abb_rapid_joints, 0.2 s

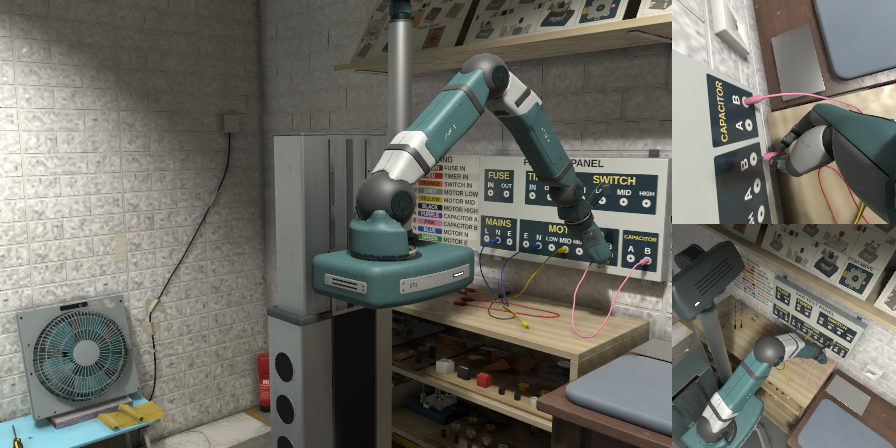R joints -77 39 101 6 131, 196 645 163, -27 86 -44, 57 -23 -79, 1, tips 15 34 125, 16 57 126, 6 44 65. Torso joints 660. Base. Camera 855 -847 457, -74 66 -14, 67 74 -1
MoveAbsJ [-76.8,38.7,100.8,6.5,130.6], vmax, fine, tool0;
g_MoveTo 0.9;
Set_thumb [15.0,34.5,124.8];
Set_index [15.9,56.5,126.0];
Set_middle [6.3,44.2,64.7];
Set_torso [660.2];
Set_base [0.0,0.0,0.0];

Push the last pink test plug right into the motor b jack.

MoveAbsJ [-76.9,38.9,100.5,6.6,130.7], vmax, fine, tool0;
g_MoveTo 0.0;
Set_thumb [16.1,42.5,122.7];
Set_index [17.0,49.2,123.7];
Set_middle [6.3,44.2,64.8];
